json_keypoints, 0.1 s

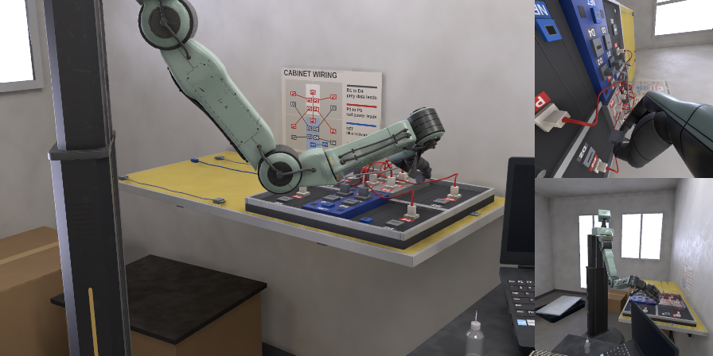R 708 104 118, 64 43 -64, -53 85 4, 9, tips 19 36 148, 21 74 150, 8 54 76, -13 52 68. Base. Camera 61 -1481 531, 15 96 -24, 99 -16 -2
{"arm": {"points": [632.2, 52.7, 195.5, 716.1, 91.5, 117.7, 700.9, 116.3, 119.0], "thumb": [19.3, 35.9, 148.1], "index": [21.0, 74.2, 149.6], "middle": [8.4, 53.9, 75.7], "ring": [-13.3, 52.0, 67.6]}, "base": [0.0, 0.0, 0.000]}

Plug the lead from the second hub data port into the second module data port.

{"arm": {"points": [666.9, 56.5, 183.0, 749.2, 103.6, 108.6, 737.5, 119.8, 108.7], "thumb": [20.7, 51.5, 143.3], "index": [23.7, 58.8, 144.6], "middle": [8.3, 54.1, 76.2], "ring": [-13.3, 52.1, 67.6]}, "base": [0.2, 0.0, 0.000]}
